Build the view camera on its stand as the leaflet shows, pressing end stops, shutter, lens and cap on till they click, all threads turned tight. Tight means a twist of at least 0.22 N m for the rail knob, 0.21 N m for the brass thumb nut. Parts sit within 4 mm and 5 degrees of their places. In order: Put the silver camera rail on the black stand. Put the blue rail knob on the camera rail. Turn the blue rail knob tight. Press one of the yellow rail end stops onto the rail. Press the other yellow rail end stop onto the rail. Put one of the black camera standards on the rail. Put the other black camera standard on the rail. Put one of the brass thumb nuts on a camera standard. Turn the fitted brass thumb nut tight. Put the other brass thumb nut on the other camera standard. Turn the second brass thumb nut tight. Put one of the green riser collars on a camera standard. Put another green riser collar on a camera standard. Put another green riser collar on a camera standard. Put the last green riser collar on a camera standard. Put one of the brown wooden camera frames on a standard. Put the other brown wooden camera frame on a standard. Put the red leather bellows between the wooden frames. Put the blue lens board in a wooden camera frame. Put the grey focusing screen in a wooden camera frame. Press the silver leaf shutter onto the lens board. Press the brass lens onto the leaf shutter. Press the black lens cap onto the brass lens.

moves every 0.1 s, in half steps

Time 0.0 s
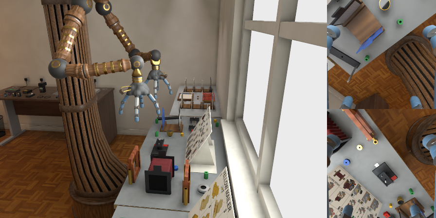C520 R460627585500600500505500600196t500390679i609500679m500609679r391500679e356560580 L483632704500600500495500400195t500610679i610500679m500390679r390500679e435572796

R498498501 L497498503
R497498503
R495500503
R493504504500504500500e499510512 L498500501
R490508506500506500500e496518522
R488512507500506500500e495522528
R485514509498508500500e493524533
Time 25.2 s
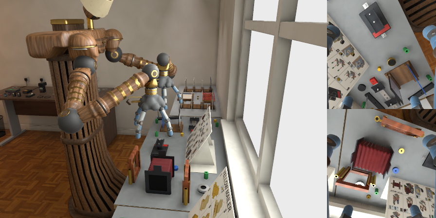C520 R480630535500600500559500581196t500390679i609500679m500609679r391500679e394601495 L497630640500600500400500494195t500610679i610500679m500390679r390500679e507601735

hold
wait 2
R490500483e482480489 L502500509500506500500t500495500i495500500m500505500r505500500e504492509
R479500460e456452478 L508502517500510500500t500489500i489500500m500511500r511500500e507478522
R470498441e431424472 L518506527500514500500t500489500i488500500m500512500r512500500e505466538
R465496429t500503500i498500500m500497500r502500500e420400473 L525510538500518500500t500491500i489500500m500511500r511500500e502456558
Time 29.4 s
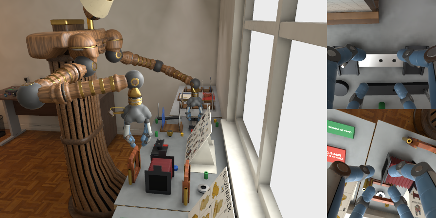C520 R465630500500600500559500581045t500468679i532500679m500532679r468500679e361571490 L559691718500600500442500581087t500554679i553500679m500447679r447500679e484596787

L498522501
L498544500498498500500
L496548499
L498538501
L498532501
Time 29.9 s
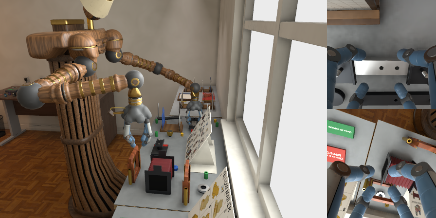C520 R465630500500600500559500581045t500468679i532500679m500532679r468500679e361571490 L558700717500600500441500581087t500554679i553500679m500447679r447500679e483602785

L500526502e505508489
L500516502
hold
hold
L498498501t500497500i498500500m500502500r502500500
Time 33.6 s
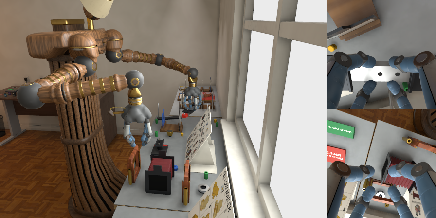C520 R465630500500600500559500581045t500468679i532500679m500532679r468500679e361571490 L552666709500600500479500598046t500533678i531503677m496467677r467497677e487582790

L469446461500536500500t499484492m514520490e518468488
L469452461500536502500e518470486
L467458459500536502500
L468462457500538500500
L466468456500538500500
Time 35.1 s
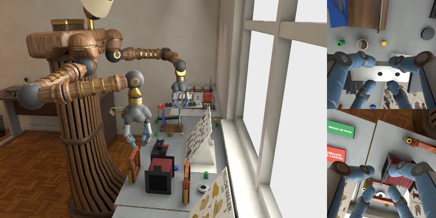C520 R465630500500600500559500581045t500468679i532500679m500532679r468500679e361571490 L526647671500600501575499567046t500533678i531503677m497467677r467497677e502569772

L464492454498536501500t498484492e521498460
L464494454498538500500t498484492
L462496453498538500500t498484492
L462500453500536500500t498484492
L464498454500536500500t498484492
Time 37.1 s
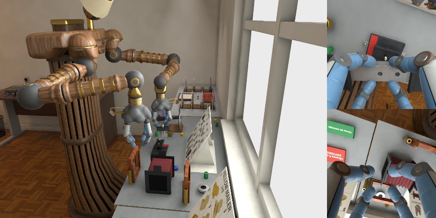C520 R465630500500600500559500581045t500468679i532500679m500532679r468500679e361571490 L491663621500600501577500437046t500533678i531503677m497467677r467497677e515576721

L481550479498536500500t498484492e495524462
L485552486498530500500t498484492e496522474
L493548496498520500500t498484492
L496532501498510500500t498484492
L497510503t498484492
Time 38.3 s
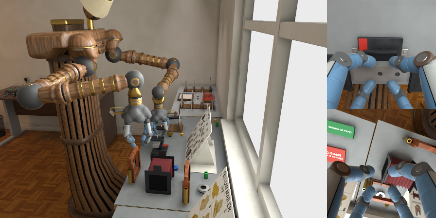C520 R465630500500600500559500581045t500468679i532500679m500532679r468500679e361571490 L488678617500600500560500420046t500533678i531503677m497467677r467496677e514582715

Lt498484492
L498494501t498484492
Lt498484492
Lt498484492
L497496503502500500500t498484492
L495498503504500499500t498484492
L495500503t498484492
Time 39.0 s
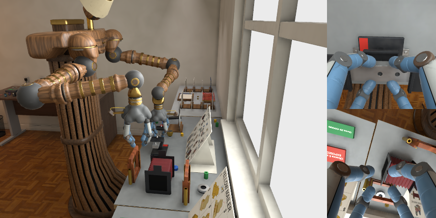C520 R465630500500600500559500581045t500468679i532500679m500532679r468500679e361571490 L487679617500600502560501420046t500533678i531503677m497467677r467496677e514582714

L497502503t498484492
L499506504t498484492
L499506504t498484492
L500504502t498484492
L500504502t498484492
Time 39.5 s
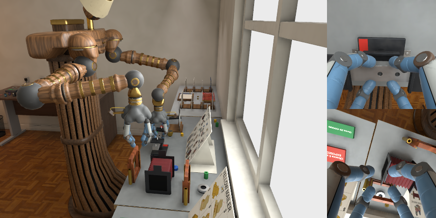C520 R465630500500600500559500581045t500468679i532500679m500532679r468500679e361571490 L488681618500600502560501420046t500533678i531503677m497467677r467496677e514584714

L498506501t498484492
L498506501t498484492
L498504501t498484492
L498502501t498484492
L498504501t498484492
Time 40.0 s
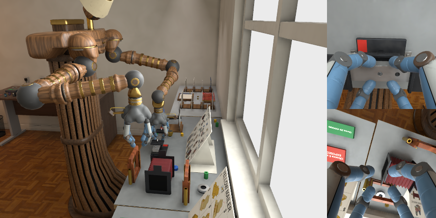C520 R465630500500600500559500581045t500468679i532500679m500532679r468500679e361571490 L488684617500600502560501420046t500533678i531503677m497467677r467496677e513586713

L497504503t498484492
L499504504t498484492
L500504502t498484492
L500506502t498484492
L497506503t498484492
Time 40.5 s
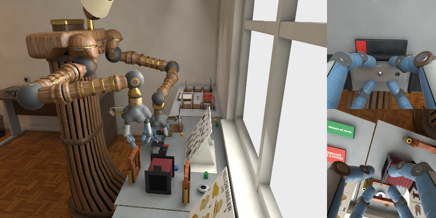C520 R465630500500600500559500581045t500468679i532500679m500532679r468500679e361571490 L488687618500600502560501420046t500533678i531503677m497467677r467496677e513587713

L497504503t498484492
L498504501t498484492
Lt498484492
Lt498484492
Lt498484492
Lt498484492
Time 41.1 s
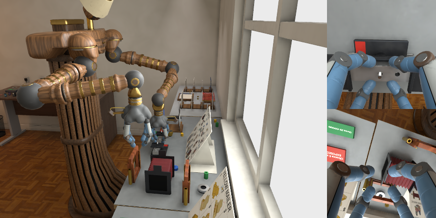C520 R465630500500600500559500581045t500468679i532500679m500532679r468500679e361571490 L488689617501600502560501420046t500533678i531503677m497467677r467496677e512589713

L499498504t498488494i486493493m507517492r516508492
Lt499496498i495496498m504505498r505504498
Lt500501500i501500500m500499500r499500500
Lt500501500i501499500r499501500
Lt500502500i502499500m501498500r498501500
L498498501t500502500i502499500m501498500r498501500
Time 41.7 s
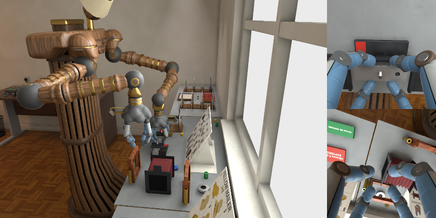C520 R465630500500600500559500581045t500468679i532500679m500532679r468500679e361571490 L488689618501600502560501420051t500535678i533504677m496465678r465495678e512589713

Lt500506500i507498500m502494500r494502500
Lt500513500i515497501m503486501r487504501
Lt500511500i514497501m502489501
Lt500506500i508498501m502493501r493502501
Lr498501500
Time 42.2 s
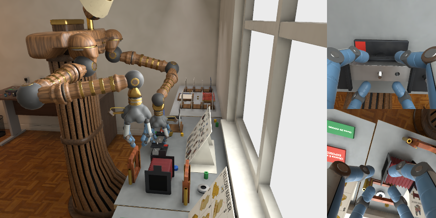C520 R465630500500600500559500581045t500468679i532500679m500532679r468500679e361571490 L488689618501600502560501420075t500548678i548501678m499453679r453499679e512589713

hold
hold
L498474501t500495500i495500500m500505500r505501500e505482497
L498450500t500490500i490500500m500511500r511500500e508468500
L504438493500502500500t500492500i493500500m500507500r507500500e508464494
L507440481t500496499i493500498m500507498r507500498
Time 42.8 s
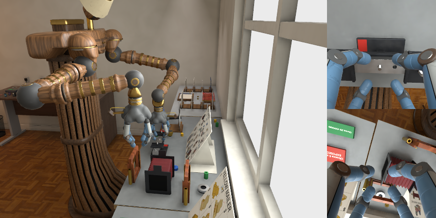C520 R465630500500600500559500581045t500468679i532500679m500532679r468500679e361571490 L488680617501600502560501420060t500540678i540500679m500460679r460500679e514583713

L514452460t500499500i499500500m500502500r501500500
L521468441i499500500m500502499r501500500
L529486427t500493498i490500497m500510497r510500497
L533498413498500500500t500499501i500500501m500501501r501500501e488502425
L534508410t500499500i498500500m500502500r502500500e484506419
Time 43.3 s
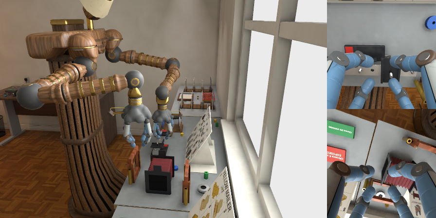C520 R465630500500600500559500581045t500468679i532500679m500532679r468500679e361571490 L495674599500600502559502420048t500535677i534500677m500467677r467500677e513580698

L536514410498500500500t500493498i491500497m500509497r509500497e478510416
L533520411t500499500i498500500m500502500r501500500e472516414
L535524412t500495498i492500497m500508497r508500497e467518413
L535530414497502497500t500504502i506500503m500492503r493500503e462520416
L532536417e455524416
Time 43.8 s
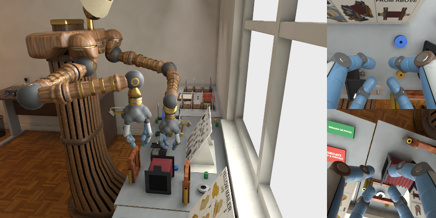C520 R465630500500600500559500581045t500468679i532500679m500532679r468500679e361570490 L505680574499600502559502419041t500532677i530500676m500472676r471500676e505584675

L527540428497500497500t500504502e453526418
L521542443e455524435
L514540469
L507534489
L500520500
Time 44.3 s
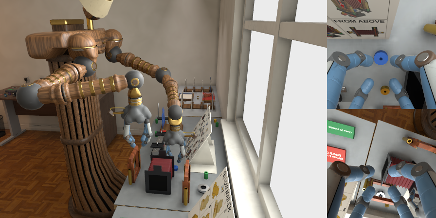C520 R465630500500600500559500581045t500468679i532500679m500532679r468500679e361570490 L510691561499600501559502419053t500536679i535500679m500464679r464500679e495590660

L499506504
hold
hold
L497516503498500500500
L499534504
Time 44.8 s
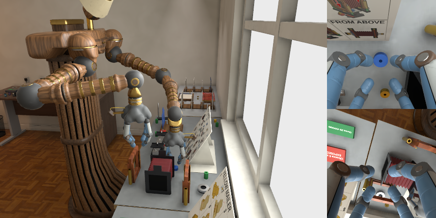C520 R465630500500600500559500581045t500468679i532500679m500532679r468500679e361570490 L510693561500600500559500419053t500536679i535500679m500464679r464500679e495592660

L499540504
L497534503
L497528503
L499524504
L498522501
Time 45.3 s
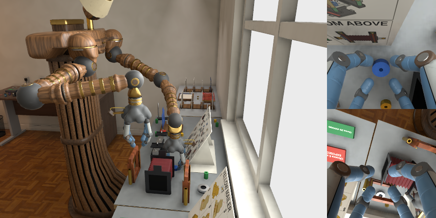C520 R465630500500600500559500581045t500468679i532500679m500532679r468500679e361570490 L510703561500600500559500419053t500536679i535500679m500464679r464500679e492597659

L498520501
hold
L499502504
L499498504t500497500i497500500m500503500r503500500
Lt500492500i492500500m500508500r508500500
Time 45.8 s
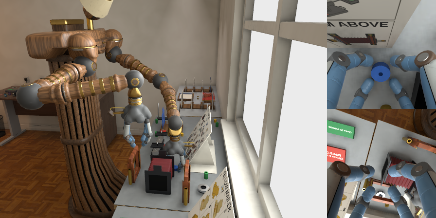C520 R465630500500600500559500581045t500468679i532500679m500532679r468500679e361570490 L510706561500600500559500419052t500536679i535500679m500464679r464500679e490599658

Lt500488500i488500500m500512500r512500500
Lt500488500i488500500m500512500r512500500
Lt500497499i496500498m500505498r504500498
Lt500494496i489500494m500511494r511500494
Lt500488492i482499489m500518489r518500489
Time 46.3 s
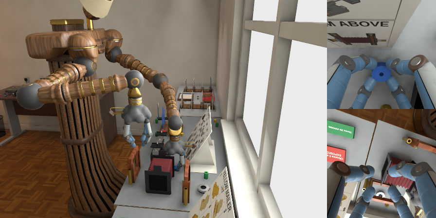C520 R465630500500600500559500581045t500468679i532500679m500532679r468500679e361570490 L510706561500600500559500419031t500525679i525501678m500474678r474500678e490599658

Lt500487493i481499490m500519490r519500490
hold
hold
L497472503e505482495
L497446505e517468504
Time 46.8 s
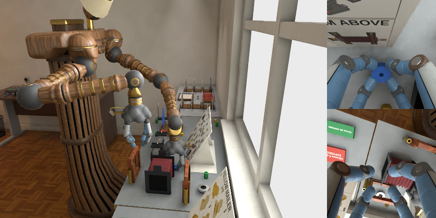C520 R465630500500600500559500581045t500468679i532500679m500532679r468500679e361570490 L510704561500600500559500419029t500524678i525501678m501475678r476500678e491597658

L496430517e529464522
L487428534e536464538
L481428551
L472436567
L469446579
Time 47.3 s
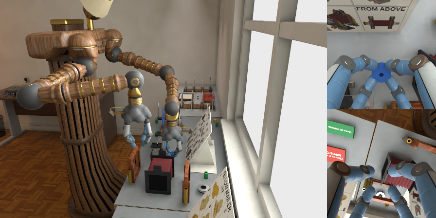C520 R465630500500600500559500581045t500468679i532500679m500532679r468500679e361570490 L506686572501600499559499419029t500524678i524501678m500475678r476500677e503587673

L468456585501502502500e535476571
L465464586e531476572
L464468590e525484571
L464474592e520488573
L464480592e517490572
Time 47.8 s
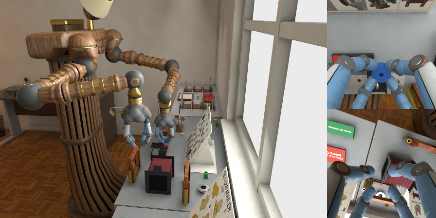C520 R465630500500600500559500581045t500468679i532500679m500532679r468500679e361570490 L497676595501600499558499419029t500524678i524501678m500475678r476500677e512581696

L464486592e513494571
L464494590e509498570
L469504579e504502557
L474514559502502500500
L485524535
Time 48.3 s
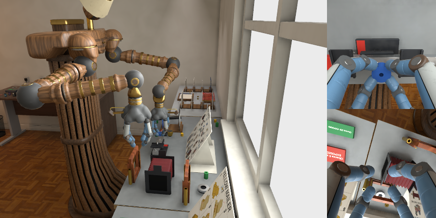C520 R465630500500600500559500581045t500468679i532500679m500532679r468500679e361571490 L488676616501600499558499418029t500524678i524501678m500475678r476500677e514581715

L492526515
L497516505
hold
hold
Lm499518491r517501491
hold
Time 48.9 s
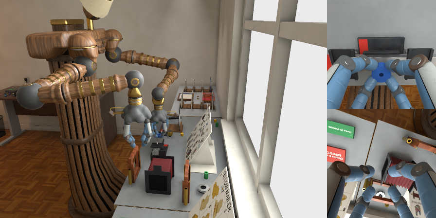C520 R465630500500600500559500581045t500468679i532500679m500532679r468500679e361570490 L488680618500600500557500418029t500524678i524501678m500475678r476500677e514583716

L498500501
L498502501
L497506503
L499508504
L500508502
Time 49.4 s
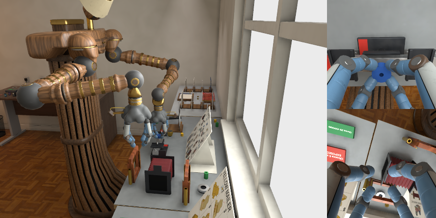C520 R465630500500600500559500581045t500468679i532500679m500532679r468500679e361570490 L488681618500600500557500418029t500524678i524500678m500475678r476500677e514584716

L498508501
L498508501
L500508502
L499508504
L497508503
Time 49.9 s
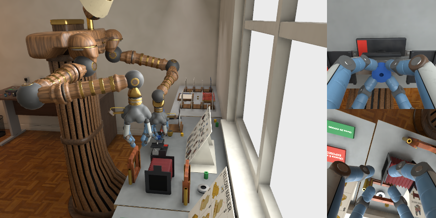C520 R465630500500600500559500581045t500468679i532500679m500532679r468500679e361570490 L488684618500600500557500418029t500524678i524500678m500475678r476500677e513586716

L498508501
L498508501
hold
L498498501
hold
hold
Li482501491
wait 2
Lt500485492i479500488m500521488r521500489
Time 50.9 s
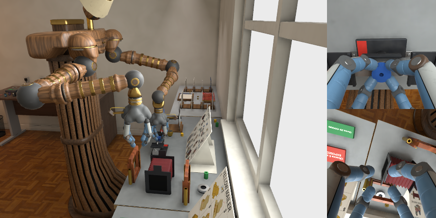C520 R465630500500600500559500581045t500468679i532500679m500532679r468500679e361571490 L488685618500600500558500418029t500524678i524501678m500476678r476500677e513586715

L498498501500506500500t500480488i471500482m500529482r528500483
L498498501500530500500t500479487i470500481m500530481r529500482
L498498501500556500500r529500482
L498496501500568500500i470501481
L498496501500568500500t500484492i477501487m500523487r523500488
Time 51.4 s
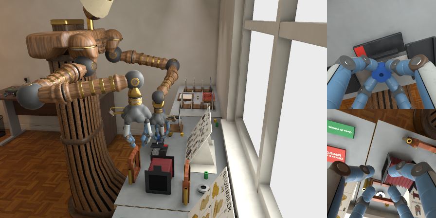C520 R465630500500600500559500581045t500468679i532500679m500532679r468500679e361570490 L488685618500600500525500403028t500523677i524500677m500476677r476500677e514583714

L498494501500558500500t500495497i492500496m500508496r508500496e505474489
L498494501498546500500t500501500i501500500m500499500r499500500
L498496501498526500500t500501500i501500500m500499500
Lt500502500i501500500m500499500r498500500
L500496502i501501499m500499499
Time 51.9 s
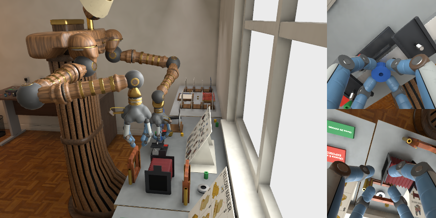C520 R465630500500600500559500581045t500468679i532500679m500532679r468500679e361570490 L487685618500600500490500400033t500526678i527500678m500473678r474500678e514579713

Lt500504499i503501499m500497499r496500499
Lt500503500m500497499r497500500
Lt500502500i502500500
L499500504500492500500t500502501i503500501m500498501r498500501
L499498504500458500500t500503501i503499501m500498501r497500501
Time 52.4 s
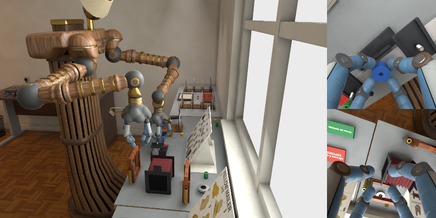C520 R465630500500600500559500581045t500468679i532500679m500532679r468500679e361571490 L488685618500600500493500400040t500529678i529501677m500470677r471500678e514579713

L498498501500422500500m500498501e495528505
L498498501500406500500t500502501
L499498504500404500500i501500501e493534511
L499496504500404500500m500499501
L498496501500404500500
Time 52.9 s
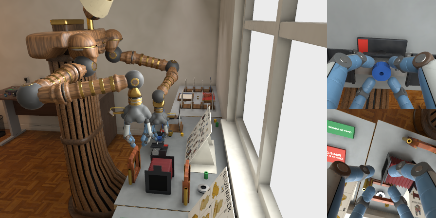C520 R465630500500600500559500581045t500468679i532500679m500532679r468500679e361571490 L488684618500600500570500429045t500532679i532500679m500468678r468500678e513588717

L498498501500404500500e489538503
L498498501500402500500
L500498502500402500500
L497500503500404500500e486540505
L498498501500404498500
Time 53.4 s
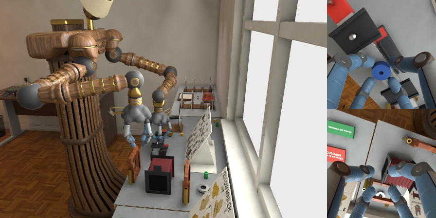C520 R465630500500600500559500581045t500468679i532500679m500532679r468500679e361571490 L488684618500600500599500514046t500532679i532500679m500467679r468500678e509599720

L498498501500400498500
L500500502500398500500
L500500502500398500500e476550504
L498500501500400500500
L498498501500400500500e473548499
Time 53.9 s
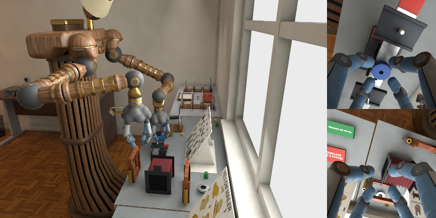C520 R465630500500600500559500581045t500468679i532500679m500532679r468500679e361570490 L488684618500600500545500589046t500532679i532500679m500467679r468500678e503613722

L497498503500398500500
L497500503500398498500
L498500501500400498500e467552493
L500500502500400500500
L500500502500398500500e463550492
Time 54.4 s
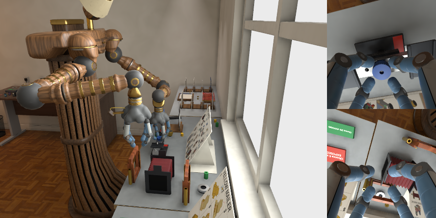C520 R465630500500600500559500581045t500468679i532500679m500532679r468500679e361571490 L488684618500600500451500587046t500532679i532500679m500467679r468500678e493628722

L498500501500398500500
L498498501500398498500
L498498501500400498500e455548484
L498500501500400498500
L498502501500398498500e452546479
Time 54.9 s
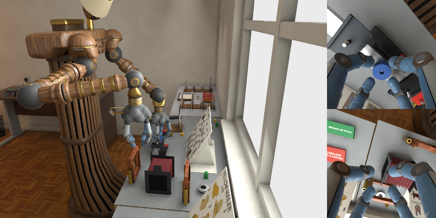C520 R465630500500600500559500581045t500468679i532500679m500532679r468500679e361570490 L488684618500600500400500509046t500532679i532500679m500467679r468500678e480642718

L498502501500400498500
L498500501499406498500e454536480
L497500503499412498500t500495500i495500500m500505500r503500501e471522486
L497500503500426500500t500490500i489500500m500511500r509500501e490506491
L500498502500446500500t500488500i487500500m500513500r512500500e501498494
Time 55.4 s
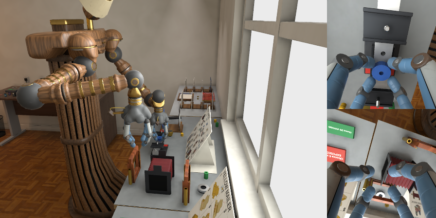C520 R465630500500600500559500581045t500468679i532500679m500532679r468500679e362570490 L487684618500600500429500430037t500528679i529500679m500471679r471500679e470651715

L500498502500472498500t500498499i496500498m500504498r504500498
Lt500491494i486500491m500514491r513500492
Lt500482488i474500483m500526483r525500484
Lt500477486i467500479m500533479r532500480
Lm500531480r531500481
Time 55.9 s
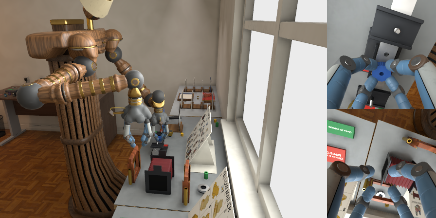C520 R465630500500600500559500581045t500468679i532500679m500532679r468500679e362570490 L488685618500600500438500422028t500524678i524500678m500476678r476500678e470651714

Li469500480r530500481
hold
L499494504
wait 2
L499492504500542500500e533476508
L500492502500586500500e556458516
L499494504500600500500e560450517
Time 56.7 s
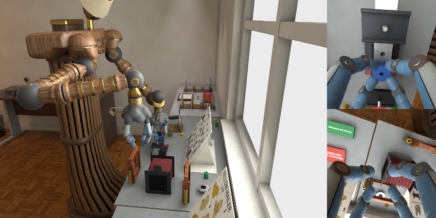C520 R465630500500600500559500581045t500468679i532500679m500532679r468500679e361570490 L488685618500600500417500445028t500524678i524500678m499476678r476501678e475647717

L499492504500600500500
L499492504500602500500e555446512
L499494504500602502500i469501480m502531480e555444512
L499494504500602502500
L499492504500602500500e548442504
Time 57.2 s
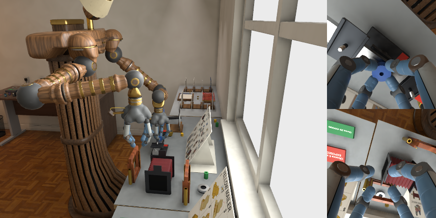C520 R465630500500600500559500581045t500468679i532500679m500532679r468500679e361570490 L488685618500600500407500537028t500524678i524500678m499476678r476501678e489633721

L500492502500600500500e547440502
L500494502500600500500e543440501
L499492504500602500500
L500492502500602500500
L500492502500602500500e537442493
